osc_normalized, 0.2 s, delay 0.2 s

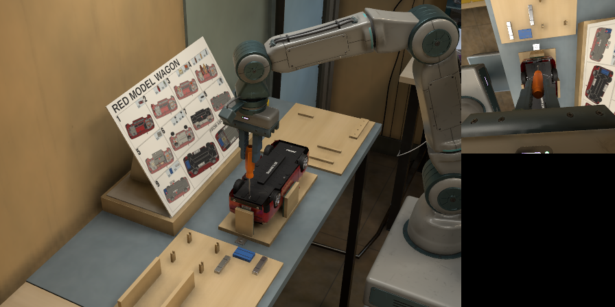R 454 237 221, 1 0 -100, 100 -2 1, 17. Camera -48 1219 983, 40 -72 -57, -88 -48 -2

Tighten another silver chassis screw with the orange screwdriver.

[0.002, 0.008, -0.001, 0.012, 0.012, -0.727, 1.00]
